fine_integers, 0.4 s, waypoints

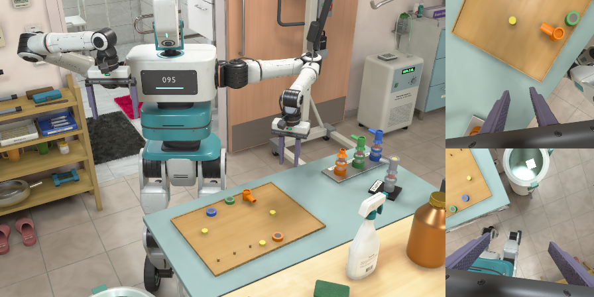R 320 -160 361, 0 0 -100, 1 -100 0, 128. L 228 440 121, 0 1 -100, -32 -95 -1, 44. Base. Camera 1713 281 1030, -87 -5 -50, -5 100 -2
32047,-16012,36084,-31397,-151,-15,12800,22765,43992,12148,-30935,5139,53,4370,0,0,0

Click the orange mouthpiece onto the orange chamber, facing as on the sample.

32055,-16005,36069,-31390,-150,-11,12800,29824,30231,8418,-28898,12293,-15,4370,-3,-2,0
